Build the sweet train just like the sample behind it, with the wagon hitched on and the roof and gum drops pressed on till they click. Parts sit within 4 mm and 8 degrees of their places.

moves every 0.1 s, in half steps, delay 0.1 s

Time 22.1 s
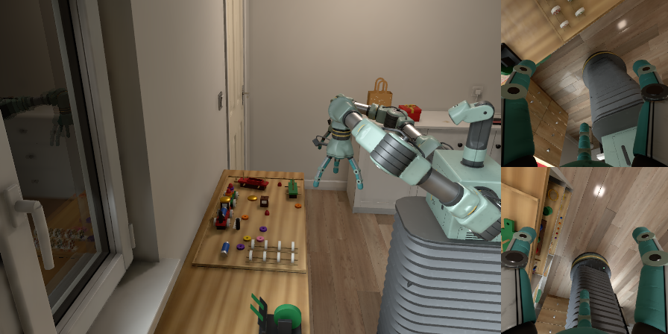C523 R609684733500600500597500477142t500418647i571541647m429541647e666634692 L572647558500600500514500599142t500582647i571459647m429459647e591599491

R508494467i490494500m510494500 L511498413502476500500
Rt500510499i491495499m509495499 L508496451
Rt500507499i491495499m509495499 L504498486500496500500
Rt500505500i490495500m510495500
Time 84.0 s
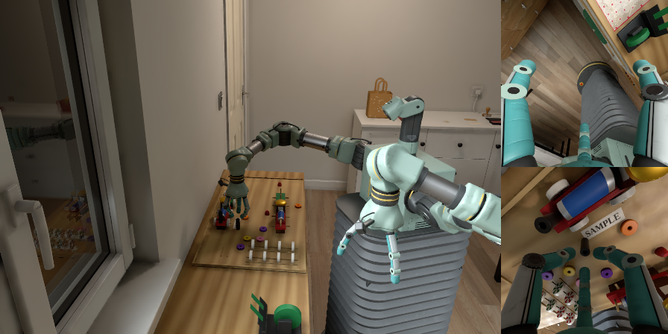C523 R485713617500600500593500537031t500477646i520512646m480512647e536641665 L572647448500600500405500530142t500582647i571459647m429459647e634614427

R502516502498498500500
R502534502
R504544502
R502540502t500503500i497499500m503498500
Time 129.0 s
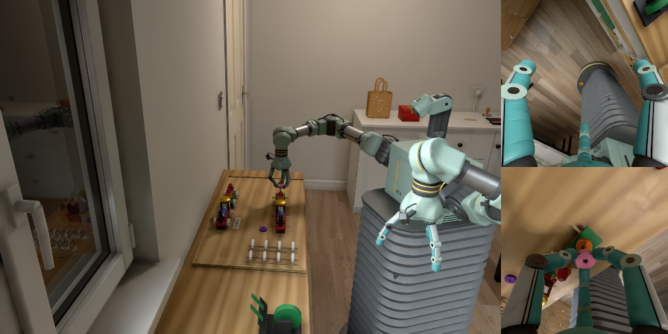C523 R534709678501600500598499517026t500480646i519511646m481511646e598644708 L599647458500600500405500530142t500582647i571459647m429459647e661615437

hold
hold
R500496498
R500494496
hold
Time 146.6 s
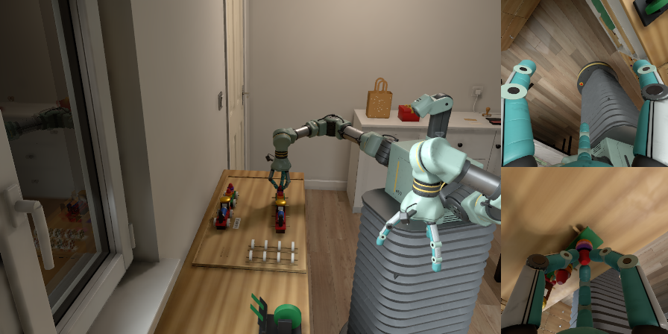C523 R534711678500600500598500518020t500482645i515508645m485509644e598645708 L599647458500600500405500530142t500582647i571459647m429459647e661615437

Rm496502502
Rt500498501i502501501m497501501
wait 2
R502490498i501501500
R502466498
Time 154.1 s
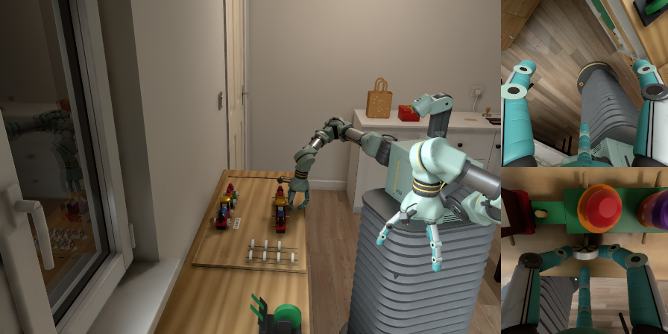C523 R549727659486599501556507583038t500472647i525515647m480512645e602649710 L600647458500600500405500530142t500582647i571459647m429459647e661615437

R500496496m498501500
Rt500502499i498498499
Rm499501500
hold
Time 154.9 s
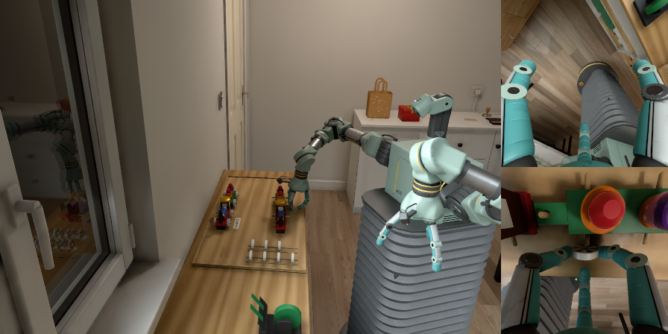C523 R549727658486599501556507583035t500473646i523516646m482511644e601649710 L599647458500600500405500530142t500582647i571459647m429459647e661615437

R499496508t500505498i496492497m499500500
R495496505500498500500t500503499i498492499m496502502
R492496501t500503499i499493499m495503502
R492496501t500503499i499495499
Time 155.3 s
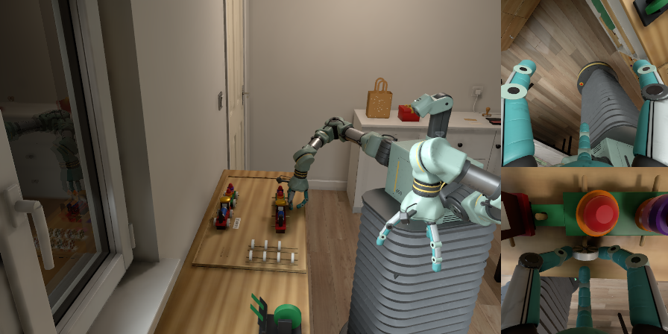C523 R549727659486599501555507583035t500473646i524515647m482510644e602649710 L600647458500600500405500530142t500582647i571459647m429459647e661615437

R494496501m497502501
R496496501
Rt500504499i495494498m501499500
R498498502t500506498i493493497m504498498
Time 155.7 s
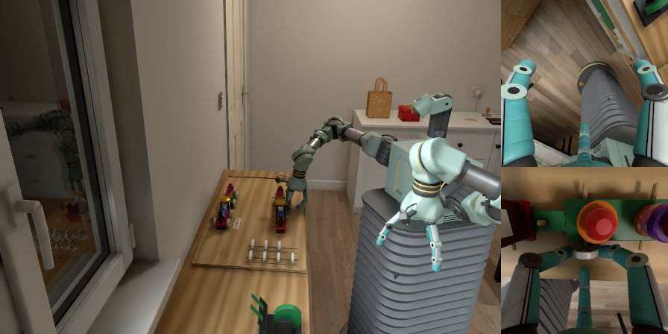C523 R547726659486599501554507584038t500473647i525515647m479512646e601649709 L599647458500600500405500530142t500582647i571459647m429459647e661615437

R498500502t500507498i492492497m505497498
R496500500i493493497m503498499
Rt500506498i494493497m500499500
R498498498t500504499i496494498m498501501
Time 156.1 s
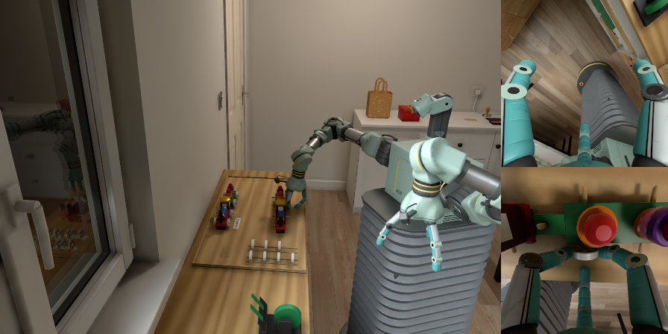C523 R546727659486599501554507584034t500473646i524515646m483510644e600649709 L600647458500600500405500530142t500582647i571459647m429459647e661615437

R500496498t500503499i498494498m497502501
R500496500i498495499m496503501
Rt500502499i498496499
Rt500503499i496495498m499501500
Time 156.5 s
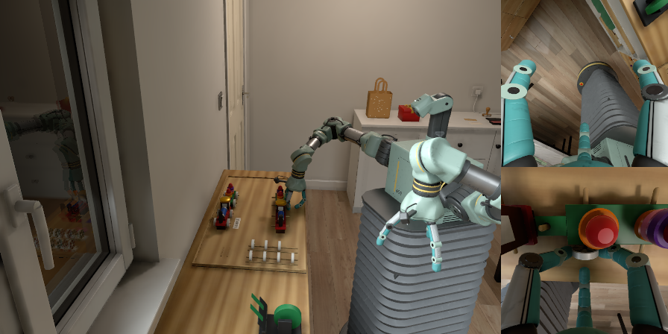C523 R546727659486599501554507584038t500473647i525515647m480512645e600649709 L599647458500600500405500530142t500582647i571459647m429459647e661615437

Rt500506498i493493497m503498499
Rt500509497i489491495m507496497
Rt500511496i487490494m509495496
Rt500510497i489490495m505497498
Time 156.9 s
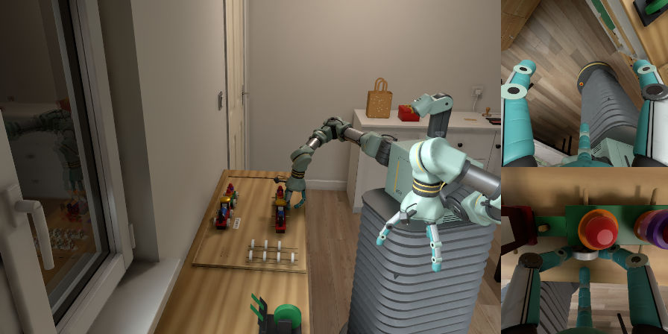C523 R546727659486599501554507584033t500473646i523515646m484510643e600649709 L599647458500600500405500530142t500582647i571459647m429459647e661615437

Rt500504498i496494498m500500501
Rt500499500i502499500m495503502
Rt500498500i503500500m494503501
Rt500497500i504500500m494503501
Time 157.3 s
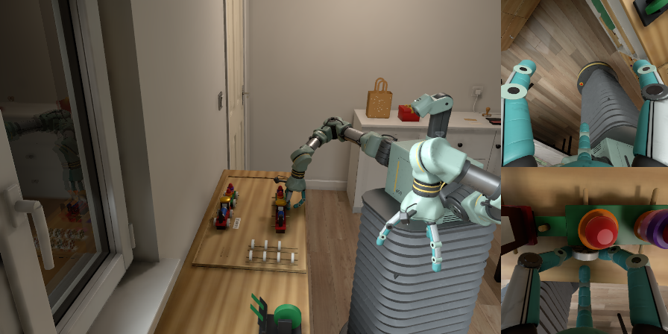C523 R546727659486599501554507584035t500472646i524517646m483510643e600649709 L599647458500600500405500530142t500582647i571459647m429459647e661615437

Rt500497500i503501500m495503501
hold
Rt500498500i501500500m496503501
Ri500499500m495503501
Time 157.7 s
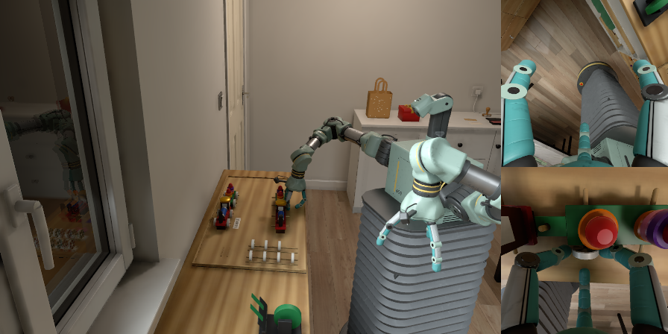C523 R546727659486599501554507584042t500469646i527517646m479512644e600649709 L599647458500600500405500530142t500582647i571459647m429459647e661615437

R504498500t500495500i504501500m492505502
R506498501m493504501
R510498501500500502500m494503501
R516498500499498506500
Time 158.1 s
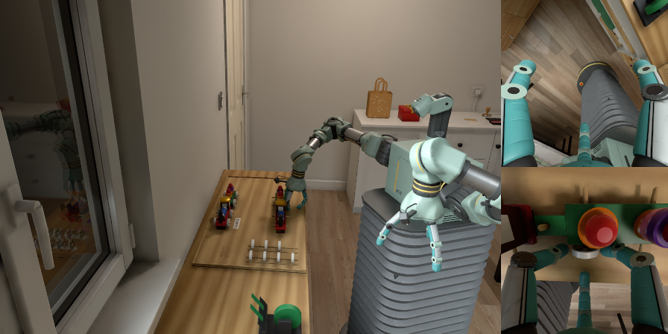C523 R546727659486599501554507584053t500465646i530518646m471517646e600649709 L599647458500600500405500530142t500582647i571459647m429459647e661615437

R522500501501498512500t500509500i493495500m507496500
R522500501500498520500t500511500i491494500m509494500
R518500500500500520500t500512500i491494500m510494500
R512498499t500502500i496498500m503498500
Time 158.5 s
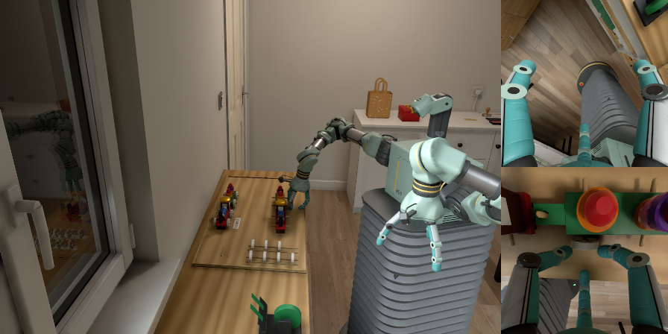C523 R549727660478597501553511584039t500473646i524514646m476514646e605650711 L600647458500600500405500530142t500582647i571459647m429459647e661615437

Rt500504499i495497499m504498499
Rt500503500i498499500m502499500
Rt500504500i497498500m503498500
Ri497498501m503499501
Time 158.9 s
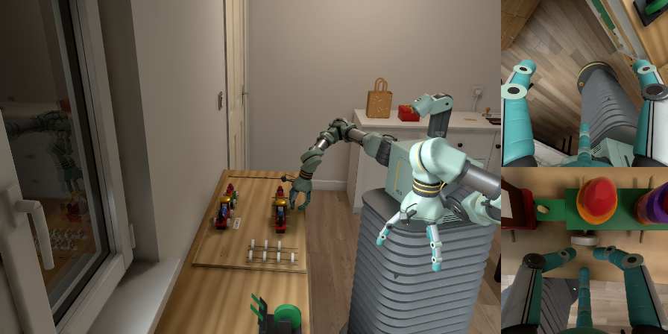C523 R550727659474597501553513584029t500478646i520511646m480511646e607651712 L599647458500600500405500530142t500582647i571459647m429459647e661615437

Rt500503499i495497499m504498499
R500496500t500499500i501500500m500501500
R492496501502500500500t500504499i496497498m505497498
R484496500t500499500i499500500m500499500
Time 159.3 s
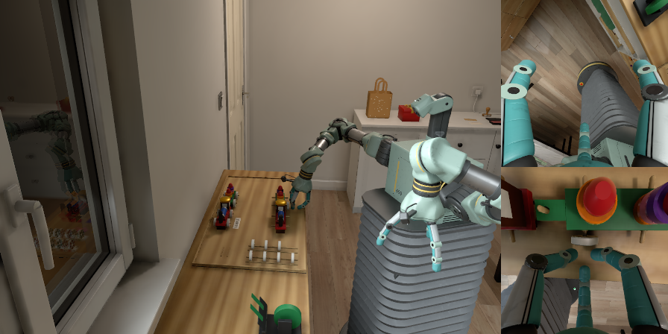C523 R550727659474597501553513584024t500480646i517510646m483510646e607651712 L600647458500600500405500530142t500582647i571459647m429459647e661614437

R480496500t500504499i494497498m505497498
R482496500t500499501i502501501m498501501
Rt500499501
R498498502
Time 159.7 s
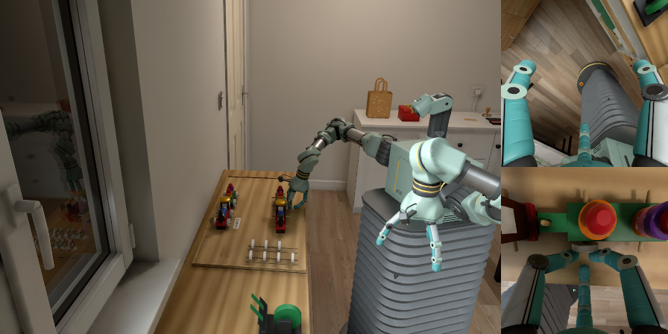C523 R546727659474597501553513584019t500482646i515508645m485509645e605650711 L599647458500600500405500530142t500582647i571459647m429459647e661615437

hold
hold
hold
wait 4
R510480499
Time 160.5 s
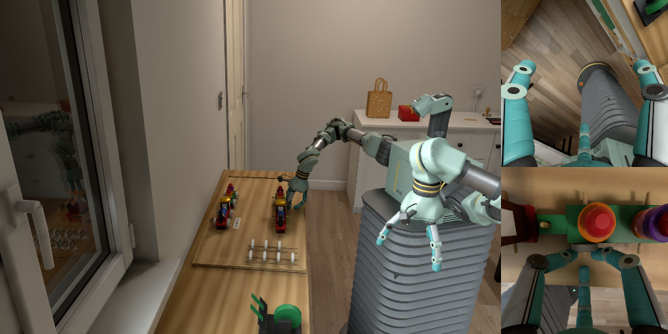C523 R546727660474597502553513584023t500480646i517510646m483510646e604650711 L600647458500600500405500530142t500582647i571459647m429459647e661615437

R516458500
R516426498
R509404495
R503398478
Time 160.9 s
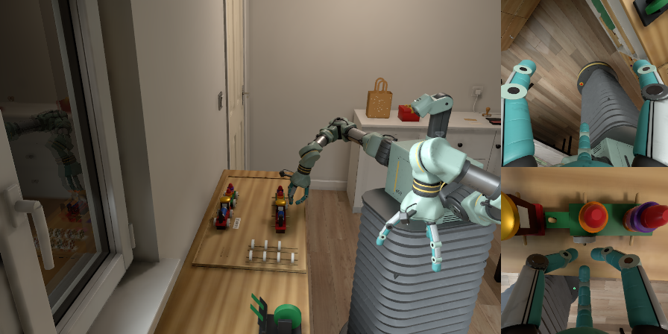C523 R548718659474597501553513584023t500480646i517510646m483510646e607650712 L600647458500600500405500530142t500582647i571459647m429459647e661615437

R498406453500502498500t500495500i504503500m496502500
R495440415t500487500i511507500m489507500e416454459
R493474382500502496500t500484500i514508500m486508500e387446440
R493502364501502494500e367446415
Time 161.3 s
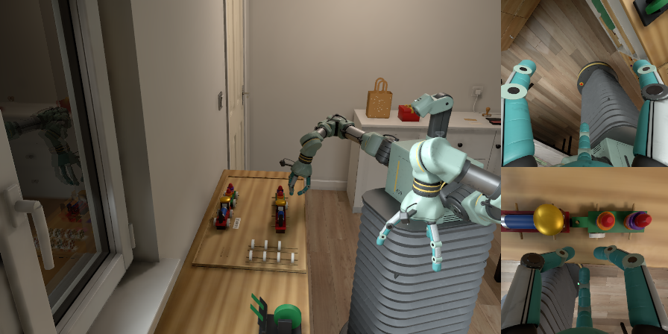C523 R547704649475597502553513584039t500472647i523514646m477513646e602646710 L600647458500600500405500530142t500582647i571459647m429459647e661614437

R493514358499502494500
R493518358499502496500
R493518358499502496500
R493518358499502496500
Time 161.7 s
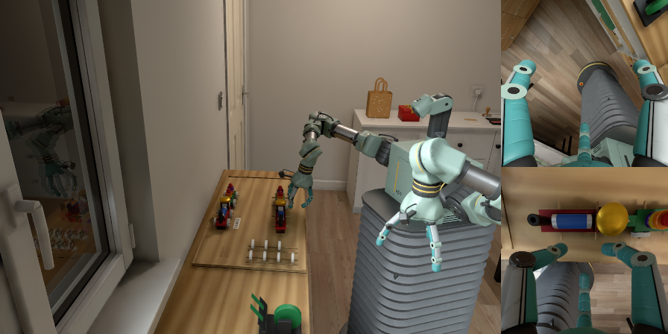C523 R546707624478598502555510583057t500463647i532518646m469518646e578638693 L599647458500600500405500530142t500582647i571459647m429459647e661615437

R493520358499502496500
R493520358499502496500
R492520358497502496500
R491518360497502496500
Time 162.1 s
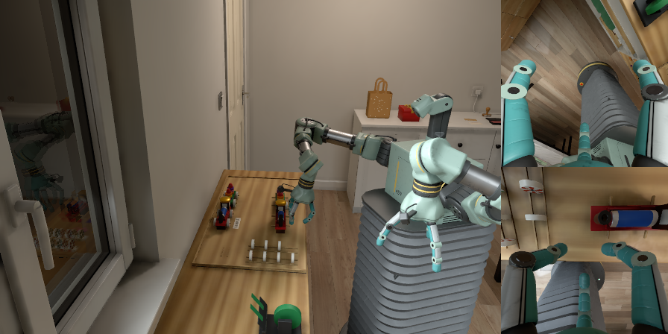C523 R544711598481598503556509582057t500463647i532518646m468518646e560638669 L599647458500600500405500530142t500582647i571459647m429459647e662615437

R493518360499502496500
R493518360499502496500
R493520366499502496500
R494522388499502496500
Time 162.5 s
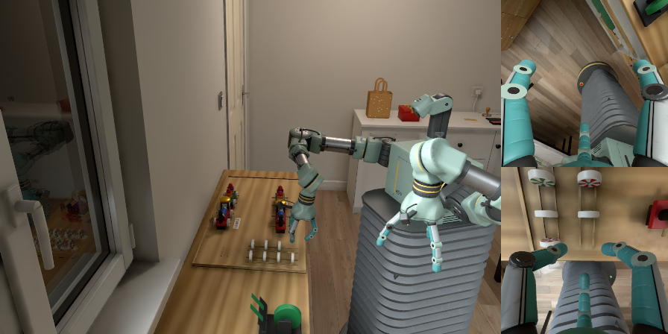C523 R542715569485599502558507581057t500463647i532518646m468518646e550642637 L600647458500600500405500530142t500582647i571459647m429459647e662615437

R496522419498502498500
R499516458
hold
R500498500
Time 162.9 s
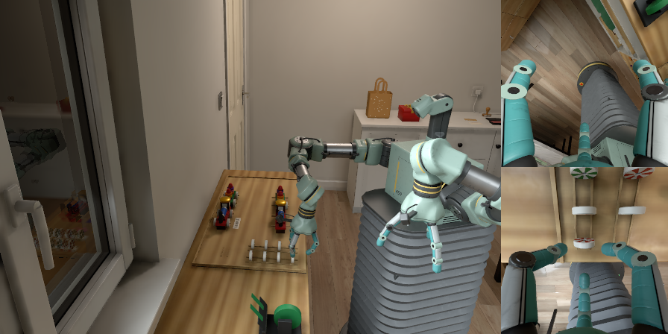C523 R542718558486599502559506580057t500463647i532518646m468518646e549645626 L600647457500600500405500530142t500582647i571459647m429459647e662615437

hold
hold
hold
hold
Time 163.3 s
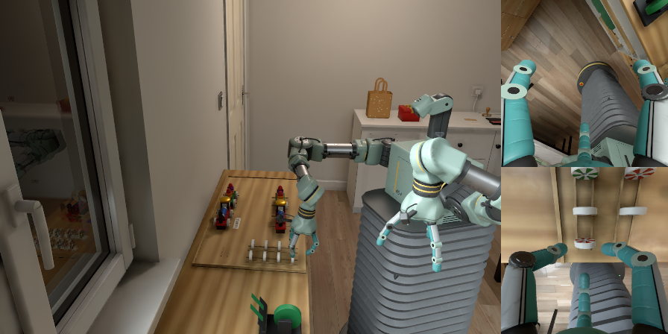C523 R542718558486599502559507580057t500463647i532518646m468518646e549645626 L600647458500600500405500530142t500582647i571459647m429459647e662615437

hold
R501498504
hold
hold
hold
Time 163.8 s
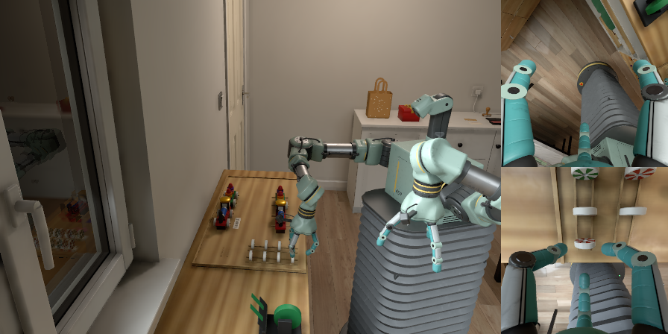C523 R542718558486599502559507581057t500463647i532518646m468518646e549645626 L600647458500600500405500530142t500582647i571459647m429459647e662615437

R501516504
R501534504
R501544504
R502540502t500504500i497498500m503498500
R502526502t500505500i492495500m508495500
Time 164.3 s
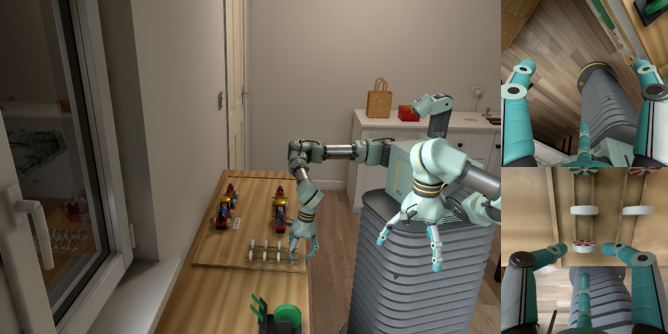C523 R541724559486599502559507581057t500463647i532518646m468518646e549650626 L600647458500600500405500530142t500582647i571459647m429459647e662615437

Rt500505500i496498500m504498500
Rt500505500i496498500m504498500
R502498502t500505500i497498500m503498500
Rt500502499m503498499
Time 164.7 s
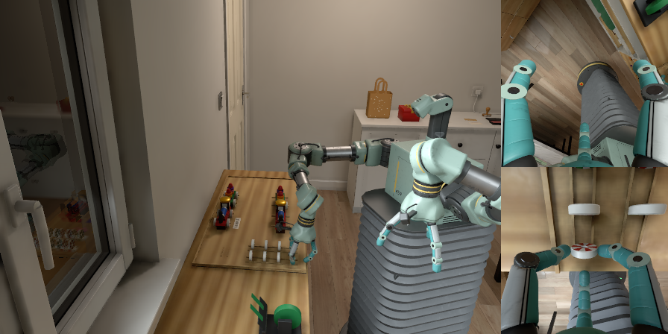C523 R542727559486599502559507580045t500469646i527515646m474515646e549651626 L600647458500600500405500530142t500582647i571459647m429459647e662615437

R502494502t500505498i492496497m507496497
R501470506t500509497i487493495m511494496
R502442518t500510497i487492495m511494496
R506440561t500511497i490490495m509495497
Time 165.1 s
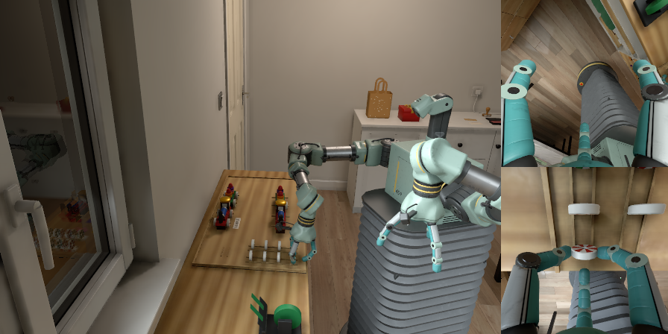C523 R542726559486599502559507581036t500472646i522515646m481511644e549650626 L600647458500600500405500530142t500582647i571459647m429459647e662615437

R511456608500498500500i492487495
R514474643t500511497
R513480655500496498500t500508498i495487497m499501501
R515482655t500506498i498489498m496502502
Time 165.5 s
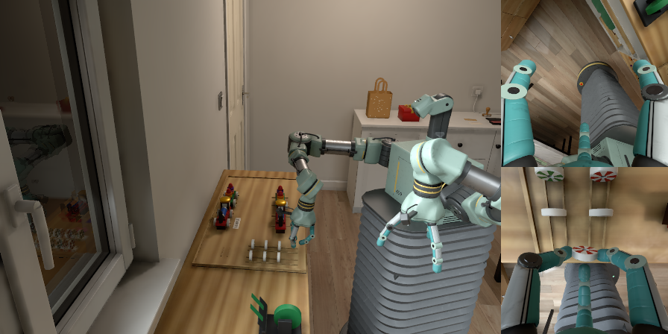C523 R543717574486599502558507581028t500473646i520516645m489506641e550644642 L600647458500600500405500530142t500582647i571459647m429459647e662615437

R515484655500496498500t500505498i500490499m494504503
R515482653t500504499i499493499m494504503
R515482653500496500500t500503499i499495499m494503502
R515484653i498496499
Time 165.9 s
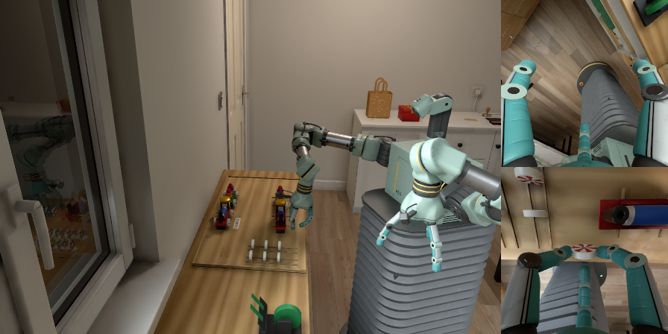C523 R545714605486599501556507582035t500472647i524514647m483510644e564641677 L600647458500600500405500530142t500582647i571459647m429459647e662615437

R514490649t500502499m497502501
R513518625502498500500t500504499i495495498m501500500e585512591
R509546590t500507498i492493497m504498499
R506570549t500509497i489491495m507496497
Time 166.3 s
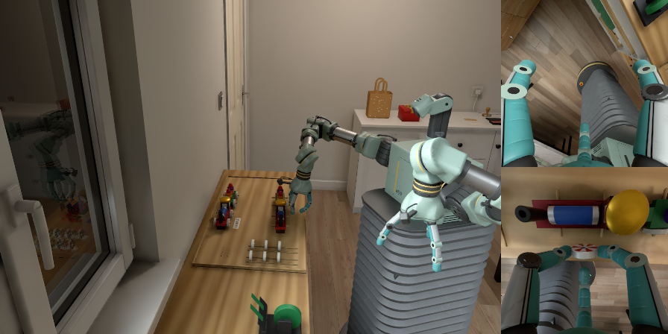C523 R548715630486599501555507583037t500472647i524514647m481511645e580643696 L600647458500600500405500530142t500582647i571459647m429459647e662615437

R501572520i491491495
R501552504500500500500t500506498i494492497m501499500
Rt500504499i497492498m496502502
Rt500503499i499494499m495503502
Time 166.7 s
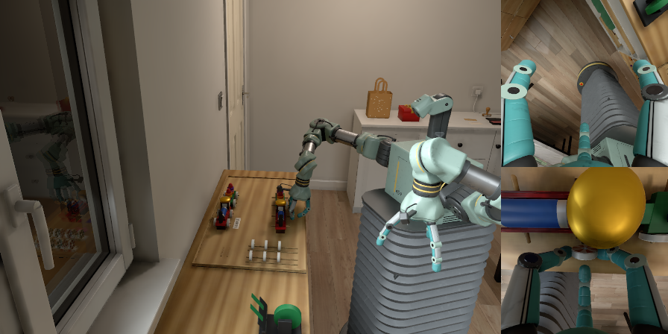C523 R548726635486599501555507583031t500472646i522515646m486508643e581647697 L599647458500600500405500530142t500582647i571459647m429459647e661615437

Rt500502499i499495499m495503501
Ri499496499m496502501
Rt500504499i497495498m499500500
Rt500508498i492492497m504497499
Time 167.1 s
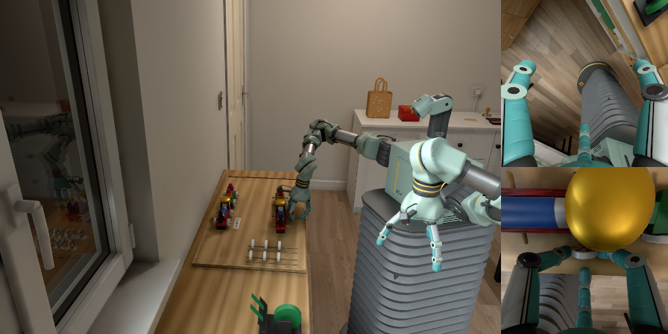C523 R548727634486599501555507583037t500471646i524514647m481511645e581648697 L600647458500600500405500530142t500582647i571459647m429459647e661615437

Rt500511496i488490494m509495496
R502498498t500511496i487489494m509495496
Rt500510497i490489495m505498498
Rt500507498i494489497m499501501
